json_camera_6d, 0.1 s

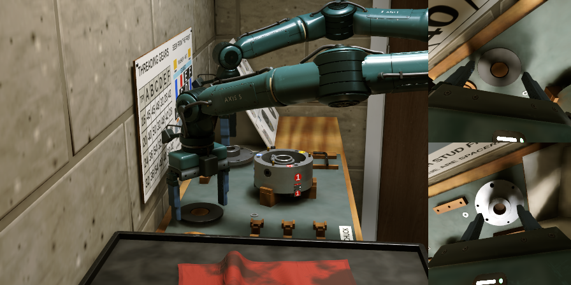R 38 -15 1495, 3 95 30, 23 -30 93, 72. L -28 128 1173, 3 95 30, 80 -20 56, 103. Base. Camera 505, -3 -95 -30
{"right": {"position": [0.038, -0.015, 1.495], "rotation": [-0.973, -0.044, 0.228, 0.231, -0.298, 0.926], "gripper": 0.072}, "left": {"position": [-0.028, 0.128, 1.173], "rotation": [-0.596, -0.223, 0.771, 0.802, -0.199, 0.563], "gripper": 0.103}, "base": [0.000, 0.000, 0.000]}

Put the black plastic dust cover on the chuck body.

{"right": {"position": [0.038, -0.015, 1.495], "rotation": [-0.973, -0.044, 0.228, 0.231, -0.298, 0.926], "gripper": 0.072}, "left": {"position": [-0.029, 0.132, 1.174], "rotation": [-0.597, -0.224, 0.771, 0.802, -0.198, 0.563], "gripper": 0.103}, "base": [0.000, 0.000, 0.000]}
